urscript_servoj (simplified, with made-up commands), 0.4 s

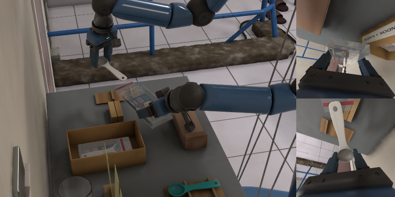R joints 5 30 78 -9 -102 55, 623 -293 151, 8 -15 -99, 89 47 0, 47. L joints -14 5 91 43 -68 -61, 519 -40 104, 27 -72 -64, 93 36 0, 82. Torso joints 831. Base. Camera 875 1126 1025, -23 -78 -59, -96 29 -1
right: servoj([0.0820, 0.5254, 1.3552, -0.1507, -1.7884, 0.9651])
right: rq_move(128)
left: servoj([-0.2454, 0.0901, 1.5926, 0.7503, -1.1955, -1.0652])
left: rq_move(33)
set_torso([0.831])
set_base([0.000, 0.000, 0.0000])

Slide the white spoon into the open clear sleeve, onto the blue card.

right: servoj([0.0028, 0.4625, 1.4284, -0.2079, -1.8085, 1.1464])
right: rq_move(136)
left: rq_move(38)
set_base([0.000, 0.000, 0.0002])
